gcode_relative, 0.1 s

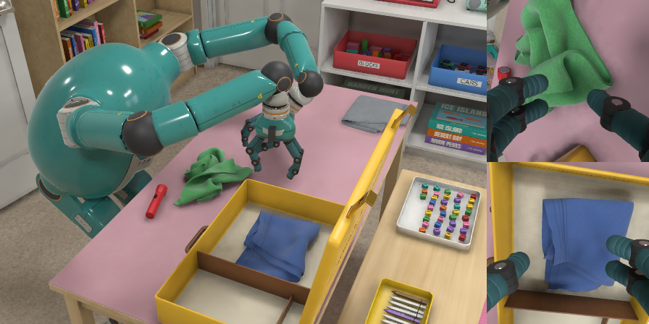R 590 -153 194, 0 -1 -100, 98 17 0, 63, tips 0 -41 146, 12 39 147, -12 39 147. L 441 58 95, -56 -36 -75, 63 40 -66, 31, tips 0 25 146, 12 -24 147, -12 -24 147. Base. Camera 986 -1166 978, -35 74 -58, 91 42 -1

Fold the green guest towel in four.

T1 G91 G1 X0.0 Y0.0 Z0.0 A0.0 B0.0 C0.0 S62.1
T2 G91 G1 X-2.7 Y-3.6 Z-5.6 A-0.6 B0.9 C2.1 S32.1
